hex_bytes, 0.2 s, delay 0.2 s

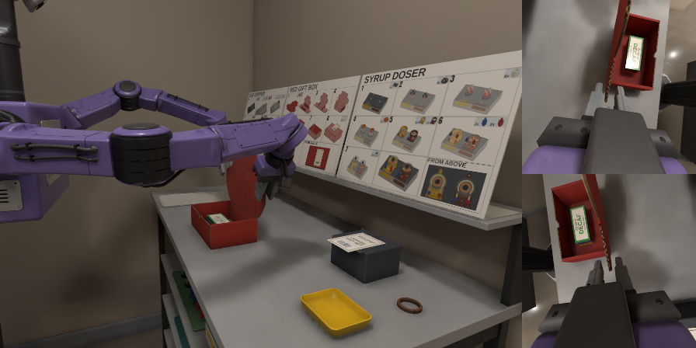R 13 208 836, -23 83 51, 91 1 40, 24. L -117 194 1112, 24 82 -53, -91 -1 -42, 24. Base. Camera 1225, 0 18 98, 100 -2 0

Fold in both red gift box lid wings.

800800800800800800FFF800800800800800800FEC800800800
